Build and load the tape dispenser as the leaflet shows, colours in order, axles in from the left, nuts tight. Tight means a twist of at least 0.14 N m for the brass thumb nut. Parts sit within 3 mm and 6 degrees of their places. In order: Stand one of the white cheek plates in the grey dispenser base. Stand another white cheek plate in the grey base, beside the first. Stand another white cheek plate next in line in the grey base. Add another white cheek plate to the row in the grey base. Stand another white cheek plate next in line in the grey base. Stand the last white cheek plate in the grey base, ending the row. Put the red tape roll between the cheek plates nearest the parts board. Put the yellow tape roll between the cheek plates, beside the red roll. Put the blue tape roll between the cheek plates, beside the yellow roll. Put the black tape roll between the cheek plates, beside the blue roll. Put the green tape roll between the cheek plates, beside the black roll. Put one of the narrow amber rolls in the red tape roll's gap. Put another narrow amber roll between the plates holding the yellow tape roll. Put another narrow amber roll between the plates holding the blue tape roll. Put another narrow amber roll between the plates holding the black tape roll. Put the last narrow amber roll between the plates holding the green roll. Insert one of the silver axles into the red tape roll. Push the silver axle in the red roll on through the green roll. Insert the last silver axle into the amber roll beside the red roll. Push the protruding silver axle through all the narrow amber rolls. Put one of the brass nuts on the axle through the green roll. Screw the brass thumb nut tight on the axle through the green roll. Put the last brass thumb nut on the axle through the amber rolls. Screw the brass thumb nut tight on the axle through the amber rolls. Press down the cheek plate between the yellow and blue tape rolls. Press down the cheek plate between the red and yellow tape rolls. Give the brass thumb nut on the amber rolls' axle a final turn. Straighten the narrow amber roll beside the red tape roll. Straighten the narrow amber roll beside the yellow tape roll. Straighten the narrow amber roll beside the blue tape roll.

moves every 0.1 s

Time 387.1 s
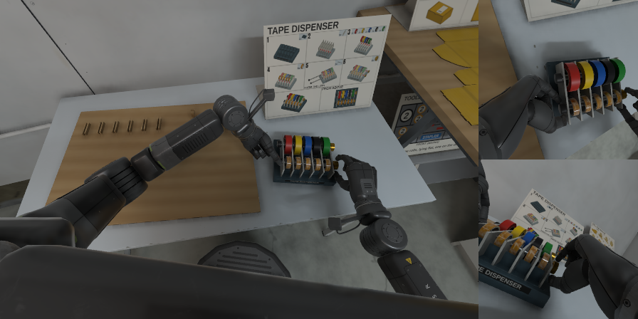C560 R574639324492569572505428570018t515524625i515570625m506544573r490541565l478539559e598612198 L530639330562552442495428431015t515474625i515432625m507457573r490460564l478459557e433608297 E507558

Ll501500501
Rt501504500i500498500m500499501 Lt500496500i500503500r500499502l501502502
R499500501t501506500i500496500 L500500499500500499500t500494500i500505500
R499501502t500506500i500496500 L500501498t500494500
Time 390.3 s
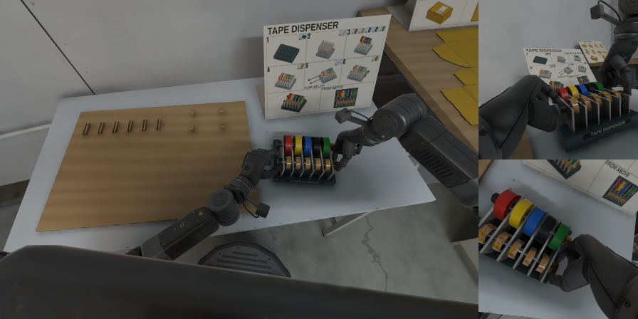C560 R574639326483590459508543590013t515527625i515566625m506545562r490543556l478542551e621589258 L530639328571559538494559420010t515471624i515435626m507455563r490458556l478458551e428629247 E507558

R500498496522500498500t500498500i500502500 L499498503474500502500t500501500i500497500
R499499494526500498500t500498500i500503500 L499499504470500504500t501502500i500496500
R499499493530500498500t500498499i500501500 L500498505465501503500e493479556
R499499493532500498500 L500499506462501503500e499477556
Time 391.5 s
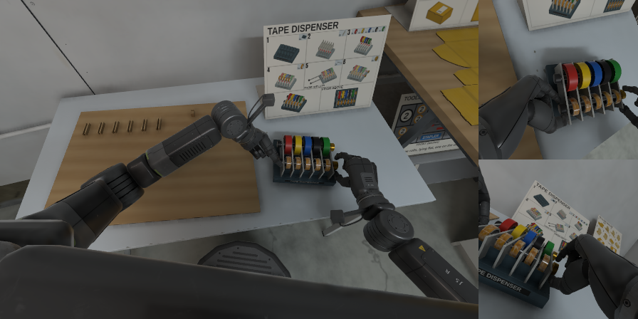C560 R573639324491576564506436576018t515524624i515570625m507543572r490539563l479539557e614603207 L530639330563557447494436424014t515474624i515432626m506457571r490460562l479460557e430610295 E507558

R501502500503501499500m500500502r500500502e487510491 Lm500500502r500500502
R500500501m500501502l500500502e496502498 Lr500500502l500500502
Rr500501502e499500500 Lm500499502r500500502
Lr500500502l500500501
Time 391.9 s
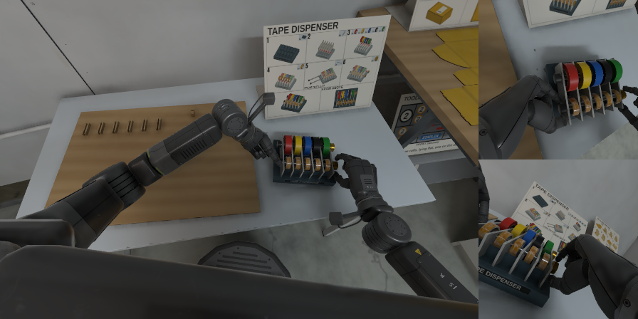C560 R573639324492575565506435576018t515524624i515570625m507544574r490539565l478538559e611605205 L530640330563556446494435424014t515474624i515432626m506457573r490460565l478460559e431610295 E507558

hold
Lm500500501
Rt500504500i500495500 Lt500496500i500506500
R499500501501500500500 L499500500t500495500
R498500502t500504500i500495500 L499500499i500507500
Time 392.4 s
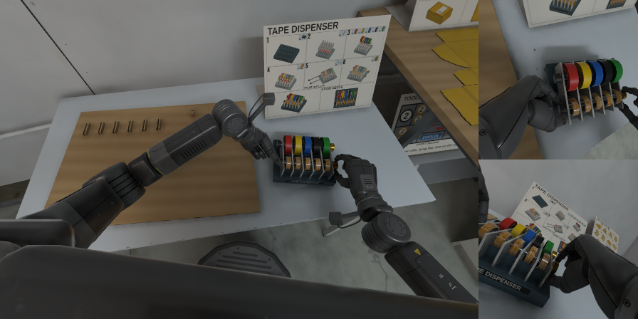C560 R573639324492575566506434575013t515527624i515566626m507544575r490540566l478539559e610606205 L530640330563556447494435424009t515471625i515436626m506457574r490460566l478461559e431610295 E507558

Rt500504500i500499500 Lt500498500i500503500
R499499501498500501500t500499500i500498499 L499500499502501499500t500495499i501506498m500500499
R499499501494500501500t501505499i501492498m500500499r500500499l500501500 L500499499507501499500t501489497i502511496m500500497r500499498l501500498
R499497503487500501500t501510497i501487496m500500497r500500497l501501498e534473531 L499499498515500499500t501485495i502515495r500500497
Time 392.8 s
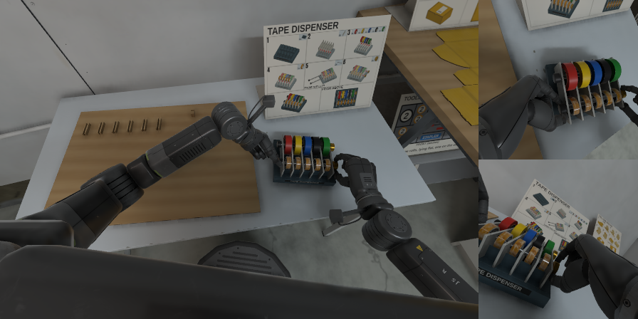C560 R573639324491578562507439579012t515527624i515564625m507544574r490540565l478539559e613604207 L530640330563560450493440420008t515470624i516438625m506457573r490460564l479461558e430610294 E507558

R499497505479500502500t502514496i502486496 L499498497524500498500m500500497r500500497l501500497
R500497505473500502500t502514496m500500497r500500497l501501497 L499498496530500498500t501485495m500500497r500500497
R501497505470500502500m500500497r500500497 L499499496533500497500m500500497r500500497l500500498
R501498504470500502500t502515496m500500497l500500498 L499499496534500497500m500500497r500500497l500500498e486514473
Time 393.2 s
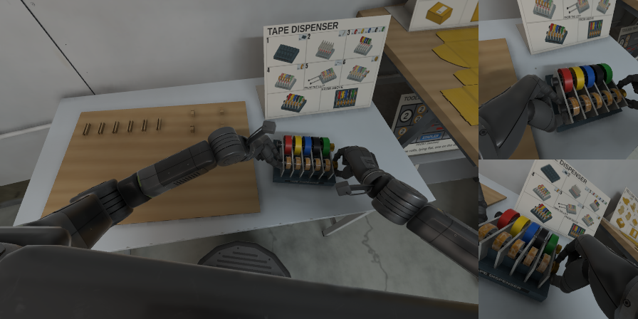C560 R573639325488595529509472596010t515528624i516563625m507544570r490540561l479540556e627590226 L530640329565573479491479403007t516470624i515438626m506456569r490460561l479460555e424614287 E507558

R500499505468500502500m500500497r500500497l500500498 L499500495536500497500e489517466
R500499506465500503500t501514496m500500497l500500498 L499500495539499496500t499486496i502515495m500500497r500499497l500499498e494522454
R500499507465500503500 L499501495539499496500e500524443
R499500506468499503500m500500497r500501498l500501498 L499501495536500497500i503516495m500500497l500499498e505522442
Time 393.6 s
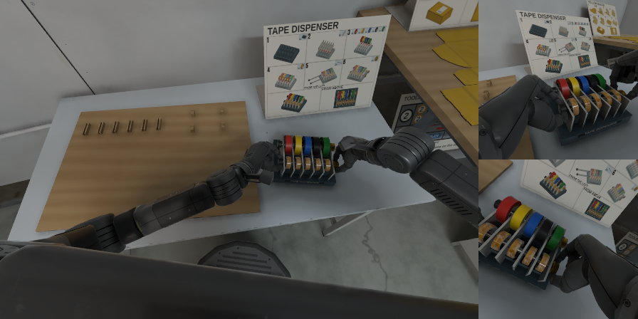C560 R574639326485597482509520598010t515528624i516563625m507544567r490540559l479540553e627587244 L530639328569570519492533406006t517469624i515439626m506456566r491459558l479460553e422622270 E507558

R498500505472499503500 L498503496532500498500m500500497r499499498l500499498e512519442
R498500504477500502500m500500497r500501498l500501498 L499505497526499498500e518516446
R498499504483500501500 L499506499520499499500e523512451
R498500503490500501500 L499507501512499500500t497490497i501511496m500499499r500498499e520507465
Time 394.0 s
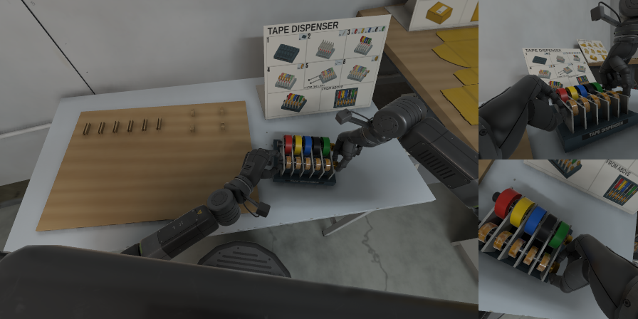C560 R574639326482587455508547588010t515528624i516563625m507544563r490541557l478541551e621588258 L530638328571558541493563423001t518465623i517442625m507456563r490459556l478459551e427628249 E507558

R498500503495500501500m500501499r499501499
hold
hold
R499499501r500502499 Lt497493498i502513495
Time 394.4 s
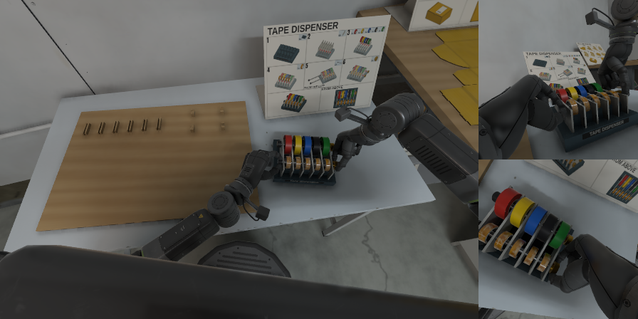C560 R573639326482586452507549587011t515528624i516563625m507545563r490542556l478541551e620589260 L530638327571557542493565424001t517464623i516441625m507455563r490457556l478459551e429629245 E507558

Rt501512497i501491498r500501500 Lt498495499i502511497
Rt500504499i500496499 Lt499498500i501504499
Rt500499500i501500500r500499500 Lt500501500i500499500
Rt500498500i500501500
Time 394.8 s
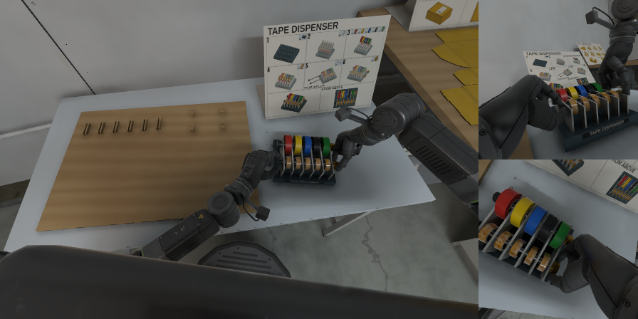C560 R573639326482586453507549587013t514527624i515564625m507545563r490542556l478541551e620589260 L530638327571557542493565424003t518465623i516439626m507455563r490457556l478459551e429629245 E507558

Rt500498500i500501500 L500505504t499502500i499499500
Rt501498500i500502500 L500504504500500500500t499503500i499499499
Rt500497500i500503500 Lt498507501i499495500m500500501r500501501l500500501
Lt497514502i500491500m500501505r500502504
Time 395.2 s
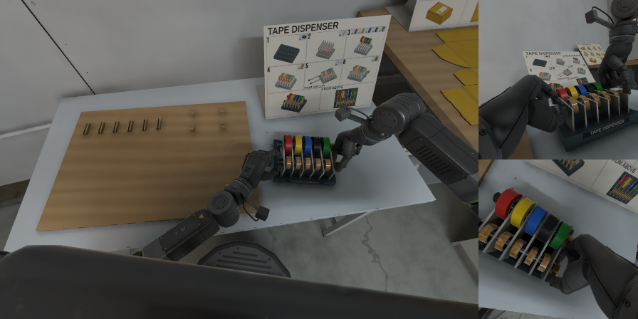C560 R573639326482586452507549587017t515524624i515567625m507545563r490542556l478541551e620589260 L530639328571557542493565424009t518469623i515434625m507455563r490458556l478459552e430629245 E507558

Rt500498500i500502500m500499504r500499502l500499502 Lt495517502i500491500m500501504l501502505
Ri500502500m500498507r500499506l501498505 Lt497510501i500496500m500501507r500501507l500501503
Ri500502500m500498507r500499505 Lm500500506l501503504
Rm499500505 Lt500498500m500500506r500501504l501502503
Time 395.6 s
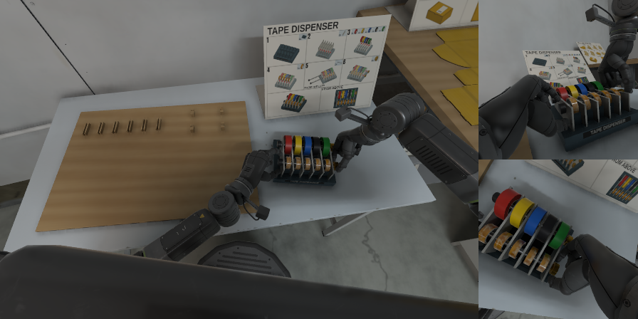C560 R573639326482586452507549587018t515523624i515570625m507543570r490541561l479539556e620589260 L530640328571557542493565424024t514482624i515428626m507457571r490459564l479461556e430629244 E507558

Ri500501500r500500502l500500502 Lt501496500m500500502r500500502l501501503
Rm500501502r500500502 Lm500500502r500500502
Rm500500502r500500502l500500502
Rr500500502 Ll500499501
hold
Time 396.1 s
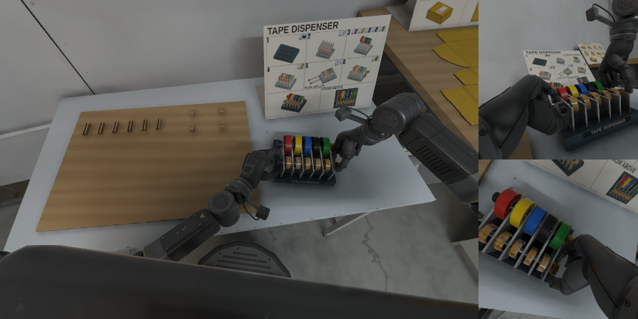C560 R573639326482586452507549587019t515523624i515570625m506543573r490540564l478539558e620589260 L530640328571557542493565424020t515478624i515428626m507457574r490460566l479461559e430629244 E507558

Ri499501500
Rr500500501
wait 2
R499499501t500501500i500499500m500500502r500500501l500500501 L498499500t500498500i500503500
R500498501501500500500t501506499i501494499m500500501r500500499 L498498499499499500500t500494499i501507499m500500499r500500499l500500499
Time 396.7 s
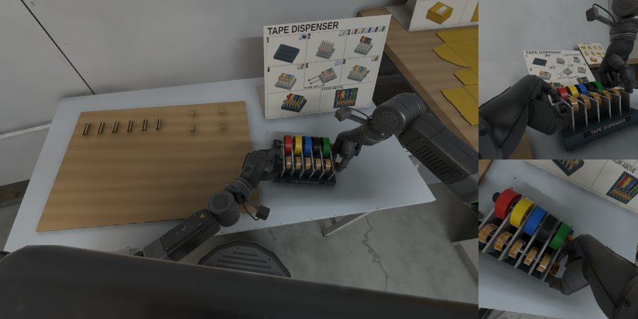C560 R573639326482586452507549587019t515523624i515570625m506543573r490540565l478539558e620589260 L530640328571557542493565424019t515477624i515429626m507457574r490460566l479461559e430629244 E507558

R500498501504500499500t501511498i502489498m500500497r500500497l501500498 L498498500495499501500t500498500i500503500m499500500r500501500l500500501
R499498499508500499500t501513497i502487497 L500497502490498503500t500501500i500499500r500500501l500500501
R499499497515500499500t499496501i499505501m500500502r500500502l500500501 L500496504481497506500m500500501r500500501e482489555
R499499496521500498500t499494501i498507501m500500502r500500502l500500502 L501497504474496509500e488485563
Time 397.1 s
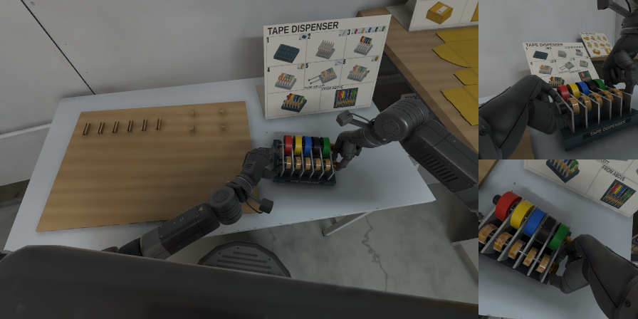C560 R574639326483591463508538592011t515528623i516565624m506543571r490540563l479539557e623588255 L530639328567565535494553415017t515476624i515431625m506457574r490460566l479461560e425627256 E507558

R500499495524500498500t499494501i498507501m500500502r500500502 L501498505468497512500e502484560
R499498494527500498500t500497501i500502501m500501501r500500501l500500501 L502498504464498513500e516484554
R499499493529500498500t501500500 L503498504462499514500e524483552
R498499493530500498500t500501500i500499500 L502499505461500514500
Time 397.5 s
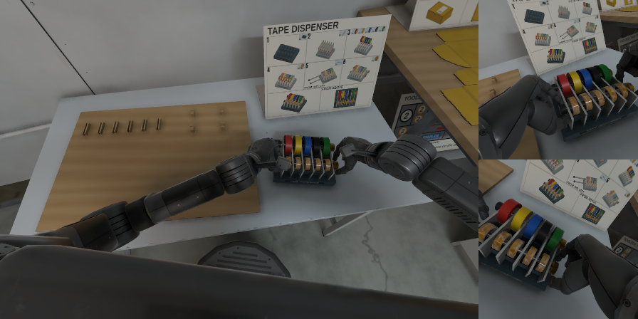C560 R574639325486599500508501600020t515522625i515571626m506544574r490540566l478539560e628586239 L530639329553585501492506400018t515477624i515430625m506457574r490460566l479461560e430620279 E507558

R498500494529500498500t500501500 L502499506462501513500
R498501495528500498500 L502499506464503513500
R499501496523500498500 L501499505471503510500
R499501497516500498500 L501499503480503507500
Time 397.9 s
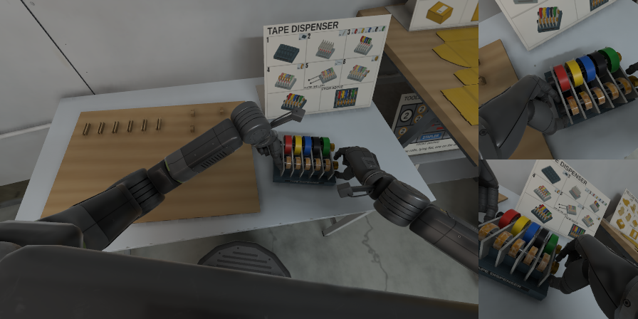C560 R573639324489592537507463593019t515523625i515570626m506544574r490540566l478539560e627589225 L531639330537583457493457410018t515477624i515430625m506457574r490460566l479461560e443613294 E507558

R499501499509501499500 L500500501489502503500
L499499501496500501500
R500500500
hold
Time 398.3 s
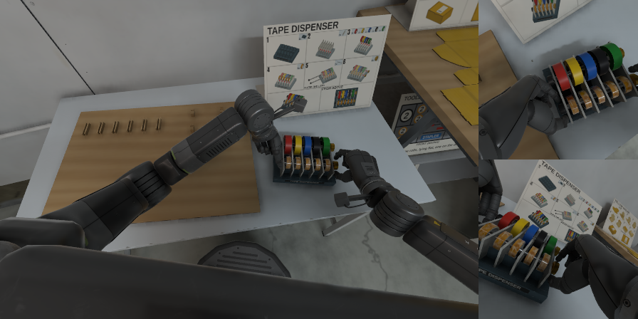C560 R573639324490589544508456590019t515523625i515570626m506544574r490540566l478539560e626591221 L531639330534579449493448415018t515477624i515430625m506457574r490460566l479461560e446611296 E507558

hold
hold
hold
L499500499
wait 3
R499499500500499500500t500504500i500495500 L500500500t500496500i500504500
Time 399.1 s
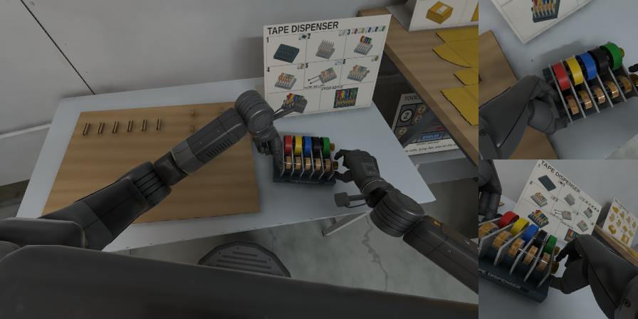C560 R573639324490589544508456590019t515523625i515570626m506544574r490540566l478539560e626591221 L531639329534579449493448415018t515477624i515430625m506457574r490460566l479461560e446611296 E507558

R499500500t500505500i500494500 L500501499t500495500i500505500
Rt500505500i500494500 L500500499500501500500i500505500
Rt500505500i501493500 Lt500496500i500505500
Rt500500499i500497500 L499499500t500497500i500505500
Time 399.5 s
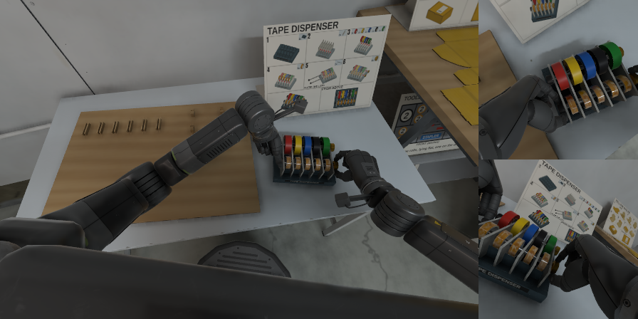C560 R573639324490589544507456590012t515528625i515565626m506544574r490540566l478539560e626591221 L531639329533579449493448415010t515472624i515436626m506457574r490460566l479461560e446611296 E507558

Rt501514496i502485495m500500499r500500499l501500499 Lt500497500i500506500
Rt503527490i505472488m500500497r500500497l501500497 Lt500494499i501507498r500500499l500500499
Rt504534486i507468484 Lt502480493i504520492m500500497r500500497l500500497
Rt504536484i507467483m500500497r500500497l501500497 Lt504467486i506531484l501500497
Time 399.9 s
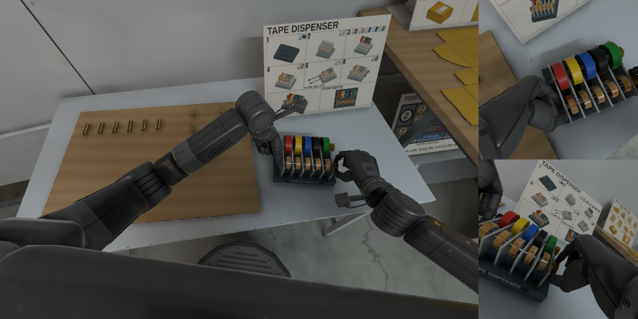C560 R573639324489589544507456590009t515529624i515562625m506544572r490540563l479539557e626591221 L531640329533579449493448415008t515470624i516439625m507457574r490460565l478461559e446611296 E507558

Rt504536484i507467483m500500497r500500497l501500497 Lt504464483i506533482m500500497r500500497
Rm500500497 Lt504464483i506535481m500500497r500500497l501499497
Rt504535485m500500497r500500497l500500498 Li506534482m500500497r500500497
Rt504533486i506469485m500500497r500500497l500500498 Lm500500497r500500497l500500498
